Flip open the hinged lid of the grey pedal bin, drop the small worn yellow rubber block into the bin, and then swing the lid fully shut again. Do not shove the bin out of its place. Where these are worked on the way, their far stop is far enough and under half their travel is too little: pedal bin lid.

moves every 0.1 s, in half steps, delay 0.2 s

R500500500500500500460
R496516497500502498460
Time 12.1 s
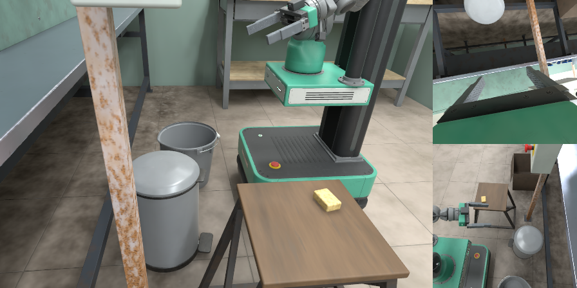C529 R526536472412535468535502406110e581465558

R491542494501506496460
R483572491502508492500
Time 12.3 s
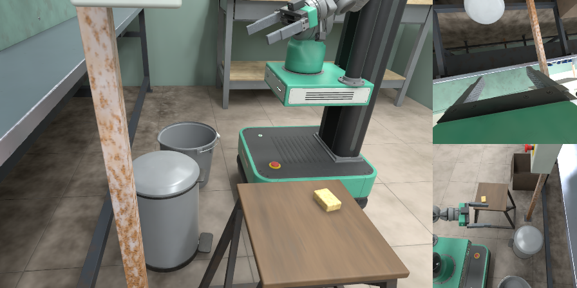C529 R526537472412536469534502406110e582465558

R480594488500510490460
R478606486500512490460
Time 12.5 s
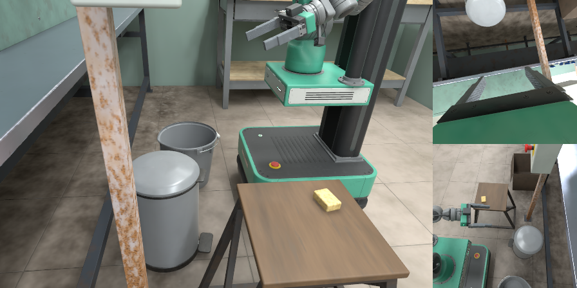C529 R525544471412538472531502405094e584465552

R478614486500514488460
R476614485500514488460
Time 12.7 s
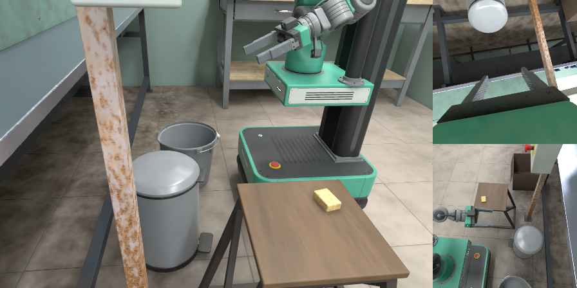C529 R522555469412541476527501404076e587467542

R476612485500512488460
R476612485501512486464
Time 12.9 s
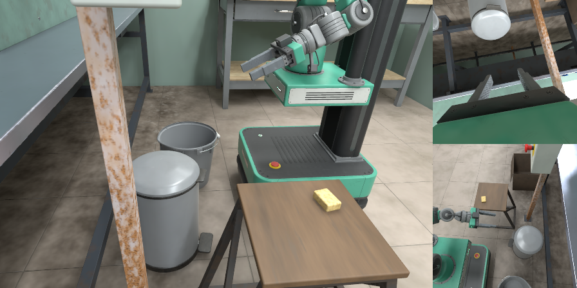C529 R520567468413545481521500402058e588470530

R476614485501512486500
R479614484500512488500
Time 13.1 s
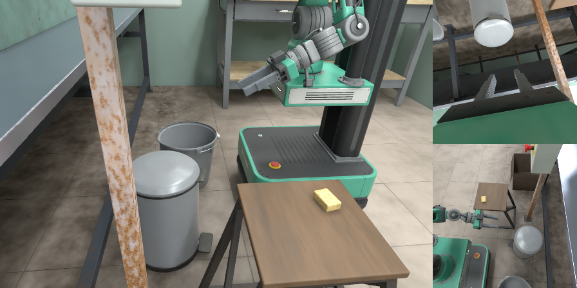C529 R517579466414548485517499401040e588475521

R479612484500512488500
R477612483500512488500
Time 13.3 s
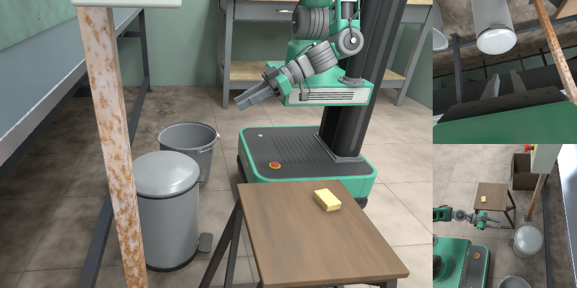C529 R515591465415552490512499401022e587481511

R477614483500512488500
R479612484500512488500
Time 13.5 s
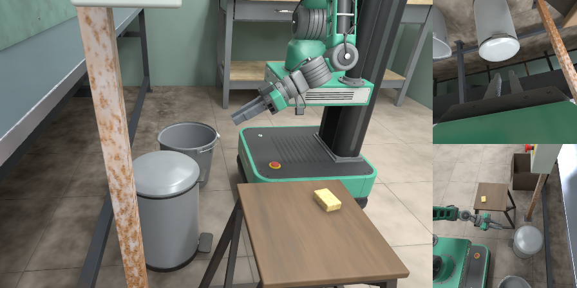C529 R512602463417556494507499400022e585488503

R479612484498512487500
R479610484499512485500
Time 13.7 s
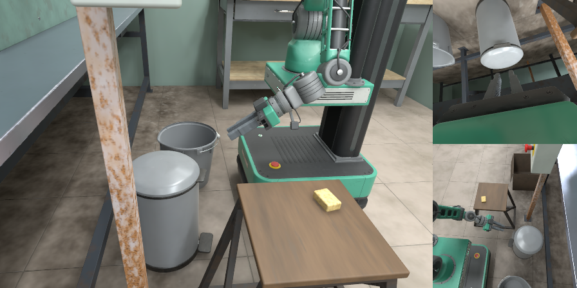C529 R510614461419559498502499400022e582496496

R479610482501512486500
R481596482500512490500
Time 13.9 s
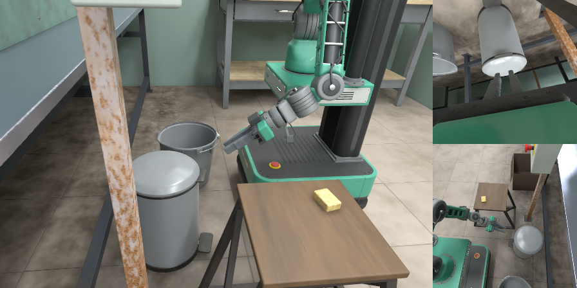C529 R507626460422563502497499400022e579504490

R484580487500510492500
R489556492499506494500
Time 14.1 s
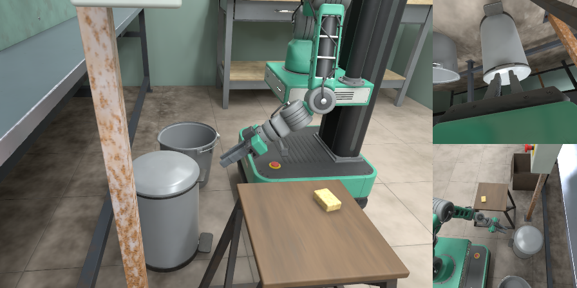C529 R505637458425566506492500400022e576513486

R495534493499502496500
R497516495
